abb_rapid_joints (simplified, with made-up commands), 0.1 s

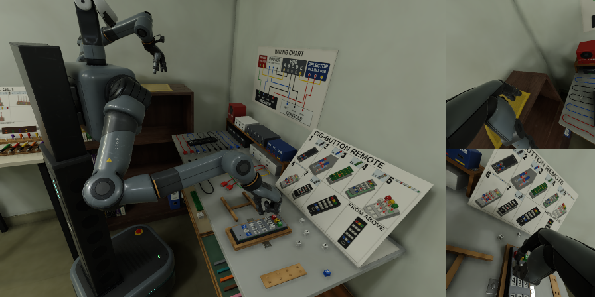R joints -40 30 37 122 32 -63 27, 280 -627 64, 4 -2 -100, 72 -70 4, 1, tips 16 34 124, 25 59 125, 6 44 72, -13 40 65. L joints 97 92 -56 122 -92 107 -98, 428 216 411, 0 0 -100, -82 -57 0, 96, tips 17 13 122, 29 -106 123, 6 -107 125, -18 -107 121. Torso joints 625. Camera -232 -870 555, 67 59 -44, 68 -73 6
T_ROB_R: MoveAbsJ [-39.6,30.5,37.2,122.2,31.8,-63.5,26.7], v10, fine, tool0;
T_ROB_R: g_MoveTo 1.1;
T_ROB_R: Set_thumb [16.1,33.8,123.8];
T_ROB_R: Set_index [24.6,58.8,124.9];
T_ROB_R: Set_middle [5.6,44.0,72.0];
T_ROB_R: Set_ring [-13.1,40.0,64.7];
T_ROB_L: MoveAbsJ [97.0,91.9,-55.8,121.6,-92.4,107.0,-97.8], v10, fine, tool0;
T_ROB_L: g_MoveTo 96.0;
T_ROB_L: Set_thumb [16.9,12.6,122.0];
T_ROB_L: Set_index [29.1,-106.0,123.5];
T_ROB_L: Set_middle [5.6,-106.9,124.6];
T_ROB_L: Set_ring [-18.0,-107.0,121.0];
Set_torso [625.1];

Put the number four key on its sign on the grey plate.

T_ROB_R: MoveAbsJ [-42.5,28.3,38.4,123.1,33.2,-61.9,24.6], v200, fine, tool0;
T_ROB_R: g_MoveTo 0.5;
T_ROB_R: Set_thumb [16.7,36.4,123.2];
T_ROB_R: Set_index [24.6,56.7,124.5];
T_ROB_R: Set_middle [5.6,44.0,72.8];
T_ROB_R: Set_ring [-13.1,40.0,64.6];
T_ROB_L: MoveAbsJ [97.0,91.8,-55.9,121.6,-92.5,107.0,-97.8], v10, fine, tool0;
